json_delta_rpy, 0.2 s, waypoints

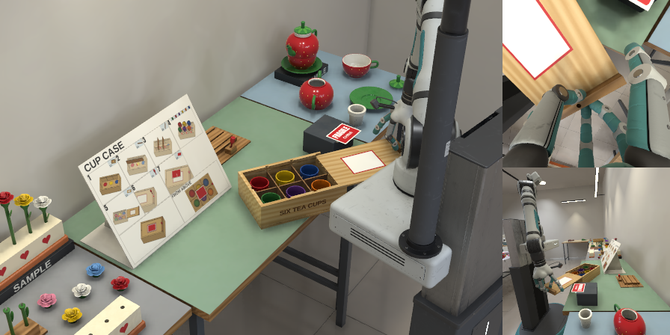R 369 -358 88, 5 10 -99, -37 -92 -12, 10, tips 0 -14 145, 90 -29 145, 7 10 144, -7 10 146, -90 -29 145. Base. Camera -714 1315 1435, 58 -57 -59, -70 -71 -1

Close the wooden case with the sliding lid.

{"arm": {"position": {"x": 4.7, "y": 12.8, "z": 0.0}, "rotation": {"roll": 0.9, "pitch": -0.5, "yaw": 0.0}, "grip": 0.07, "thumb": {"thumb_x": -2.0, "thumb_y": 27.2, "thumb_z": -20.9}, "index": {"index_x": -0.4, "index_y": 0.0, "index_z": 0.2}, "middle": {"middle_x": 2.7, "middle_y": -18.0, "middle_z": -9.0}, "ring": {"ring_x": 1.0, "ring_y": -24.0, "ring_z": -14.0}, "little": {"little_x": 0.1, "little_y": 0.1, "little_z": 0.1}}, "base": {"forward": 0.2, "left": -0.5, "turn_left": 0.0}}
